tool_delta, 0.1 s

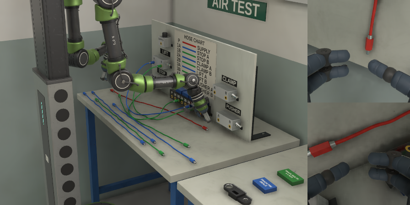R 240 884 2123, 21 84 50, -44 -37 82, 24, tips 0 -21 129, 12 20 130, -12 20 130. L -258 850 2653, 16 94 31, -78 31 -54, 24, tips 0 21 129, 12 -20 130, -12 -20 130. Base. Camera 1776, 0 35 94, 100 1 0

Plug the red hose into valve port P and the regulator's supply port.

R505492521500500500500t500499500i500500500m500500500 L500500500500500500501t500500500i500500500m500500500 B500500500
